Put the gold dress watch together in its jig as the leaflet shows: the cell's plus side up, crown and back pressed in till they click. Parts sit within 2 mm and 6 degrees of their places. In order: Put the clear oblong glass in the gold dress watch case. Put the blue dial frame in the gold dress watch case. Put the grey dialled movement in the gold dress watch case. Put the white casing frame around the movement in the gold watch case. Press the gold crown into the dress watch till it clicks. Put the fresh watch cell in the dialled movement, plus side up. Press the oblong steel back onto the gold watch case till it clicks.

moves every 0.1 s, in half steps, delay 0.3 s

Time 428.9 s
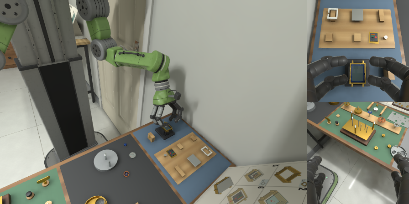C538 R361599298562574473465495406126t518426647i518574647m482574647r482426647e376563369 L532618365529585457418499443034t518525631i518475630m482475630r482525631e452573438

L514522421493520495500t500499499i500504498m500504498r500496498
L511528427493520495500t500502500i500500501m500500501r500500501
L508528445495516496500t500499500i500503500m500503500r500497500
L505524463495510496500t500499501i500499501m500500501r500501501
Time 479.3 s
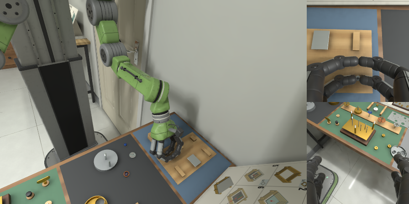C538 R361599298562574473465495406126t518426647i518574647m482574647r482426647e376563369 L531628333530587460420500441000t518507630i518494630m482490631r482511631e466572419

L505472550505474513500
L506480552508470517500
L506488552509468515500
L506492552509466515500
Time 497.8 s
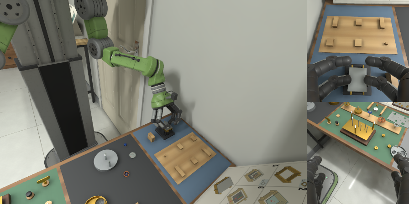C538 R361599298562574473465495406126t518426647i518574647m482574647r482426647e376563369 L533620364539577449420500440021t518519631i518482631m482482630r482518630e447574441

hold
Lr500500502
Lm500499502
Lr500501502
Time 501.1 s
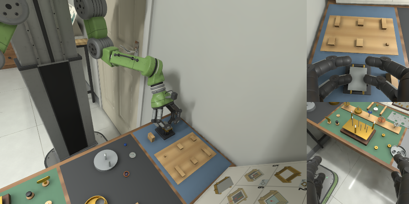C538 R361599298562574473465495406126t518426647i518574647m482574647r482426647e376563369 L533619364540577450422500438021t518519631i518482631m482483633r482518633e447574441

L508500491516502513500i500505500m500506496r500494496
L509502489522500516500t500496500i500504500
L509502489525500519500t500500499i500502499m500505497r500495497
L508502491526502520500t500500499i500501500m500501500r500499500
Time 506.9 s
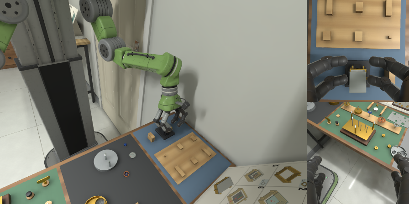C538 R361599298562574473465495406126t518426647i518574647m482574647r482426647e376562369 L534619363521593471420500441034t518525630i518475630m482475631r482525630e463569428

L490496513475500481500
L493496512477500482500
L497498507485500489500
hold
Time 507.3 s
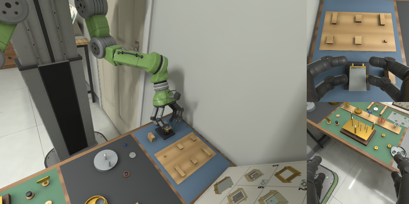C538 R361599298562574473465495406126t518426647i518574647m482574647r482426647e376562369 L532618365534581453419500441034t518525630i518475630m482475631r482525630e450572439

L499502502
hold
hold
hold
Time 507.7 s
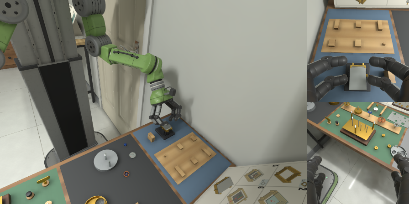C538 R361599298562574473465495406126t518426647i518574647m482574647r482426647e376562369 L532617366539574446419500441034t518525630i518475630m482475631r482525630e444572443

L499506502502498501500
L500512500506496502500
L500512500
L500510500
hold
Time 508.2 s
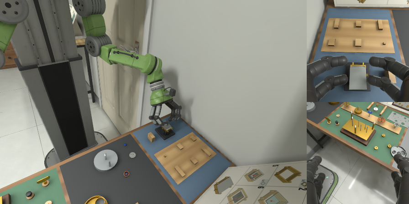C538 R361599298562574473465495406126t518426647i518574647m482574647r482426647e376562369 L532618366539575447420500440034t518525630i518475630m482475631r482525630e444572443

hold
Lt500496500i500503500m500503500r500497500
Lt500494500i500505500m500505500r500495500
Lm500505500
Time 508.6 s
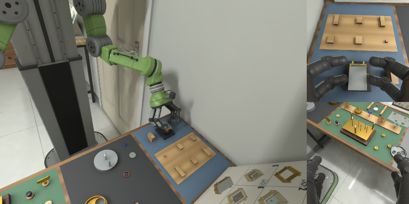C538 R361599298562574473465495406126t518426647i518574647m482574647r482426647e376562369 L532620366539576449420500439034t518525630i518475630m482475631r482525630e445572443

Lt500499499i500502499m500502499r500498499
Lt500499499i500504498m500505498r500496498
hold
Lt500498500i500503499m500505498r500495498
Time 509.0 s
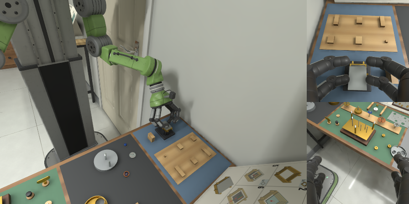C538 R361599298562574473465495406126t518426647i518574647m482574647r482426647e376562369 L532620366539576449420500439024t518520630i518480630m482478631r482522631e445572443

hold
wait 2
L499496502
L499492502
L503490499498500499500
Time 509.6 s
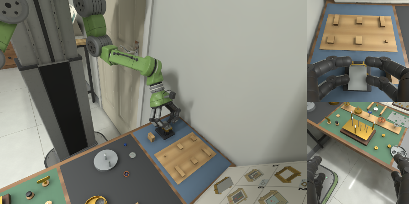C538 R361599298562574473465495406126t518426647i518574647m482574647r482426647e376562369 L532620366539576449420500439019t518518630i518483629m482478631r482522630e445572443

L503492497496502498500
L503494497496502498500
L503496497496502498500
hold
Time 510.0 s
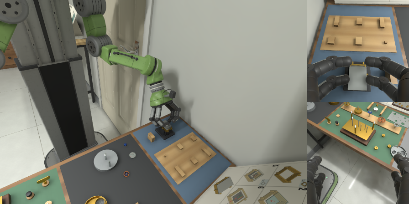C538 R361599298562574473465495406126t518426647i518574647m482574647r482426647e376562369 L532619365540576448420500439019t518518630i518483629m482478631r482522630e445572443

hold
hold
hold
hold
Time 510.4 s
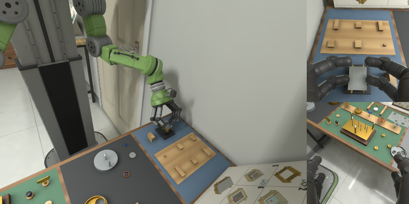C538 R361599298562574473465495406126t518426647i518574647m482574647r482426647e376562369 L533618365540574446420500441019t518518630i518483629m482478631r482522630e445572443

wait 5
L499502502
L498502499500498500500
L500504500
L499506502
L499504502
L499502502
L499502502
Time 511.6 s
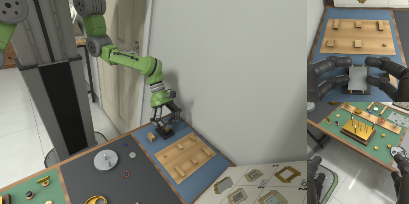C538 R361599298562574473465495406126t518426647i518574647m482574647r482426647e376562369 L532619364540574447420500440019t518518630i518483629m482478631r482522630e445572443

hold
hold
hold
hold
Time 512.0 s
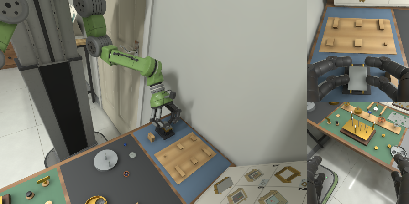C538 R361599298562574473465495406126t518426647i518574647m482574647r482426647e376562369 L532620364540574446420500440019t518518630i518483629m482478631r482522630e445572443

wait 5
L502500501
hold
hold
Lt500502500i500498500m500503498r500497498
Lt500505500i500494501m500499499r500501499
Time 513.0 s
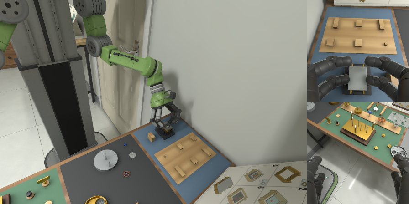C538 R361599298562574473465495406126t518426647i518574647m482574647r482426647e376562369 L533620364540574446420500440019t518518630i518483629m482478631r482522630e445572443

Lt500507501i500492502m500497500r500503500
Lm500496501r500504501
L499498502i500496501m500497501r500503501
hold
hold
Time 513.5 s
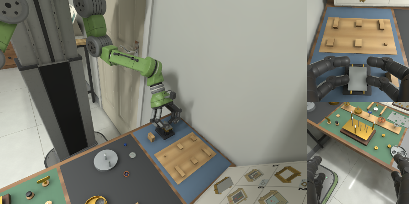C538 R361599298562574473465495406126t518426647i518574647m482574647r482426647e376562369 L533620364540574446420500440028t518522630i518478630m482478630r482522630e445572443

hold
L500496500
L500492500t500495500i500503500m500503500r500497500
L500492500504502502500t500493500i500505500m500505500r500495500
L503496499506502502500m500505500r500495500
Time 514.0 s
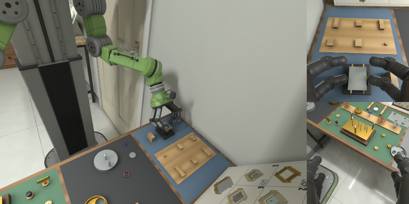C538 R361599298562574473465495406126t518426647i518574647m482574647r482426647e376562369 L532620364540574446420500440035t518525631i518475630m482475631r482525631e445572443

L503498499503502503500t500499500i500502500m500502500r500498500
Lt500501499i500503499m500503498r500497498
Lt500502500i500502500m500502500r500498500
Lt500501500m500502500r500498500
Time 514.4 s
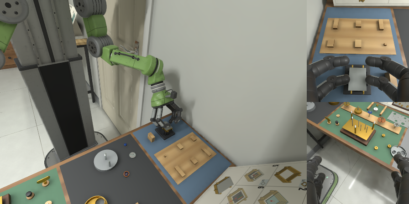C538 R361599298562574473465495406126t518426647i518574647m482574647r482426647e376562369 L533619364539576448419500441024t518519631i518479630m482479631r482521631e446572442

Lt500498499i500504499m500505499r500496499
Lt500499500i500501500m500501500r500499500
Lt500497500i500504499m500503499r500497499
Lt500499501i500499501m500498501r500501501
hold
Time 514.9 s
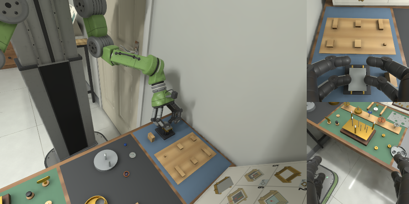C538 R361599298562574473465495406126t518426647i518574647m482574647r482426647e376562369 L533619364538576448419500441023t518520630i518481630m482482630r482518630e446572441

Lr500502501
L499502502
L499506502
L499510502
L500512500
L499514502
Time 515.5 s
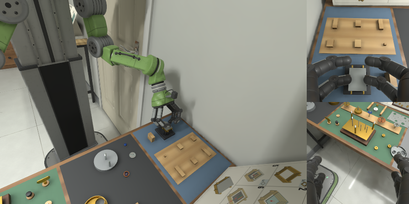C538 R361599298562574473465495406126t518426647i518574647m482574647r482426647e376562369 L533619364538576448419500441020t518518631i518482631m482482631r482518630e446572442

L499520502
L499526502502500501500
L498528504
L498530504r500500503
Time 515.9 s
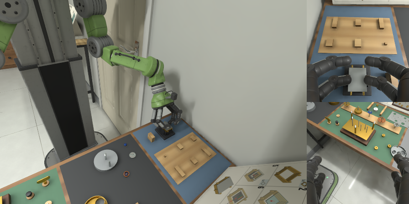C538 R361599298562574473465495406126t518426647i518574647m482574647r482426647e376562369 L533620364538576447419500441020t518518631i518482631m482482630r482518630e447572441

L498530504m500499503
L498524504
L498516504m500499504r500500504
L498508504m500499504r500500504
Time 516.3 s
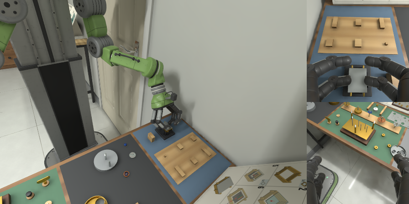C538 R361599298562574473465495406126t518426647i518574647m482574647r482426647e376562369 L533621364539576448419500441020t518518631i518482631m482482628r482519628e447572441

L498500504
L499494502m500499503r500501503
L502492501
L502490501m500499501r500501501
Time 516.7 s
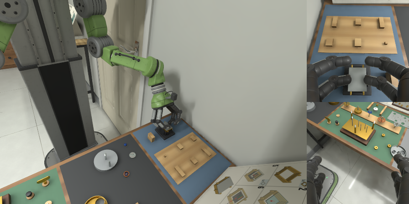C538 R361599298562574473465495406126t518426647i518574647m482574647r482426647e376562369 L533620364538577448419500441020t518518631i518482631m482482631r482518631e447572441

L499494502m500501498r500500498
hold
hold
hold
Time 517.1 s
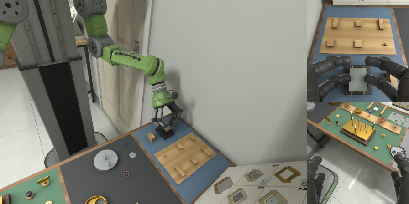C538 R361599298562574473465495406126t518426647i518574647m482574647r482426647e376562369 L533619364538577448419500441020t518518631i518482631m482481633r482519633e447572441

L499480502t500503500i500497500m500497500r500502500
L496458505t500508500i500492500m500492500r500508500
L488440508t500513500i500487500m500487500r500513500
L480430511t500514505i500483507m500483507r500517507
L475434513t500514512i500486513m500486513r500514513
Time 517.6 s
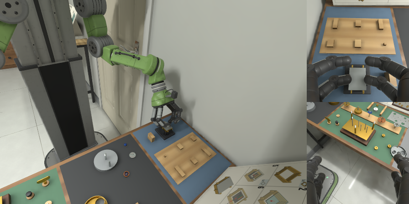C538 R361599298562574473465495406126t518426647i518574647m482574647r482426647e376562369 L533617364538577448419500441022t518519631i518481631m482481631r482519631e446572441

L475444513t500512513i500490512m500489512r500510512
L485468509i500493507m500493507r500506507
Re500498500 L497490503r500503503e500506500
Li500498501
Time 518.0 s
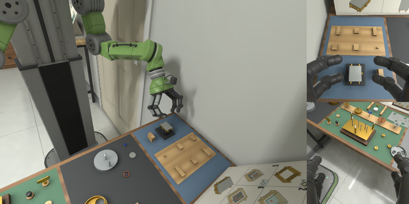C538 R361599298562574473465495406126t518426647i518574647m482574647r482426647e376562369 L529603366538576448419500441056t518536637i518464638m482464638r482536638e444570443

L502500501
hold
hold
hold
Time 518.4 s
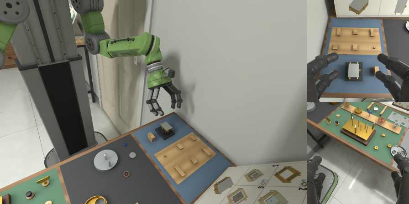C538 R361599298562574473465495406126t518426647i518574647m482574647r482426647e376562369 L527599367538577448419500441070t518543646i518457645m482457645r482543645e443570444

hold
hold
hold
hold
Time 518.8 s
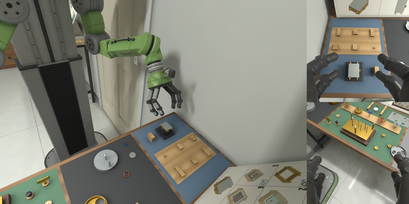C538 R361599298562574473465495406126t518426647i518574647m482574647r482426647e376562369 L527599367538577448419500441070t518543645i518457645m482457645r482543645e443570444

hold
hold
hold
hold
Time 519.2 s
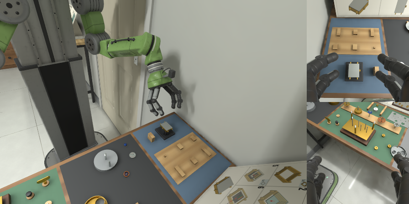C538 R361599298562574473465495406126t518426647i518574647m482574647r482426647e376562369 L527599367538577448419500441070t518543645i518457645m482457645r482543645e443570444

hold
hold
hold
hold
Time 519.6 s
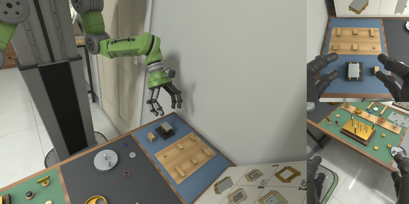C538 R361599298562574473465495406126t518426647i518574647m482574647r482426647e376562369 L527599367538577448419500441070t518543645i518457645m482457645r482543645e443570444

done
